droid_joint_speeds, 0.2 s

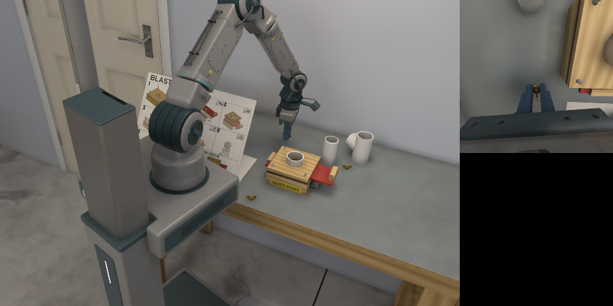R joints -12 47 -19 105 28 32 43, 566 -20 78, 1 0 -100, -93 -37 -1, 12. Torso joints 597. Base. Camera -551 -699 944, 61 52 -59, 66 -75 2

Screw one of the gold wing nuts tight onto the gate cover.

[0.46, -0.25, 0.03, 0.06, -0.22, 0.13, -1.04, 1.00, 0.004, 0.000, 0.000, 0.00]
